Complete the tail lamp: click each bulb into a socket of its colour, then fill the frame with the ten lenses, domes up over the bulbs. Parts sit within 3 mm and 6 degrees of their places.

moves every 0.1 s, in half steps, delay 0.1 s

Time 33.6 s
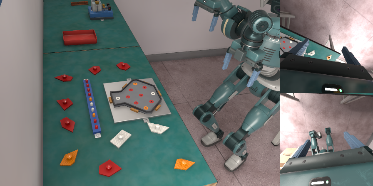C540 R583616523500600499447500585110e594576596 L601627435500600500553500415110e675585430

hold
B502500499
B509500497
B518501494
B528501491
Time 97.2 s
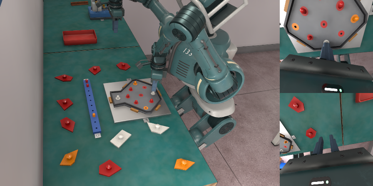C540 R477648556500600500472500596022e524620608 L531679471500600500506500600000e540571419

L500518500
L500522500
L500526500
L500528500
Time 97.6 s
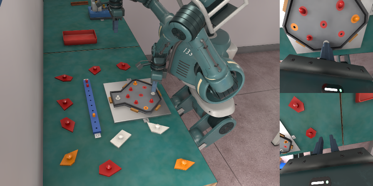C540 R477648556500600500472500596022e524620608 L531680471499600500506500600000e540571420

L500528500
hold
hold
L500518500
L500508500
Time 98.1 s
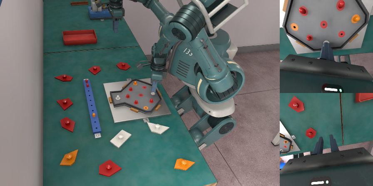C540 R477649556500600500472500596022e524621609 L531680471499600500506500600000e540571420

L500502500
L500498500502500499518
L500496500
L500496500500500500500
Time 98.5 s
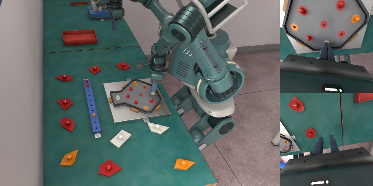C540 R477648556500600500472500596022e524621608 L531680471500600500506500600009e540572418

hold
L500502500
L500508500
L500514500
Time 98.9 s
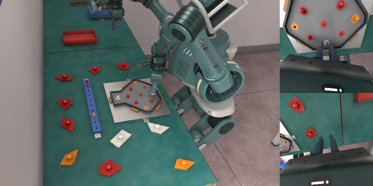C540 R477648556500600500472500596022e524620608 L531680471500600500506500600018e540572419

L500516500
L500512500
L500508500
hold
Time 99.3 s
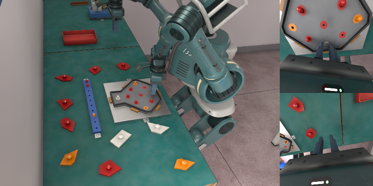C540 R477648556500600500472500596022e524620608 L531683471500600500506500600018e538572421

hold
L500500500500500500482
hold
hold
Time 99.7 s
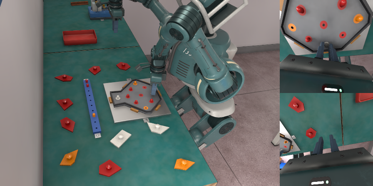C540 R477648556500600500472500596022e524620608 L531683471500600500506500600011e538572421

hold
hold
L500498500
hold
L500496500
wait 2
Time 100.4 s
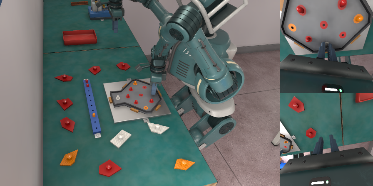C540 R477649556500600500472500596022e524620608 L531683471500600500506500600010e538572421

hold
L500500500500500500510
L500502500500500500508
hold
hold
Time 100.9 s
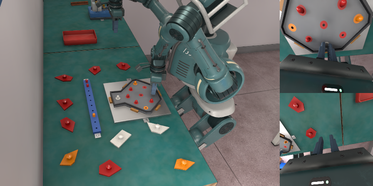C540 R477648556500600500472500596022e524620608 L531683471500600500506500600010e538572421

hold
hold
hold
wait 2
R492506480 L500478500
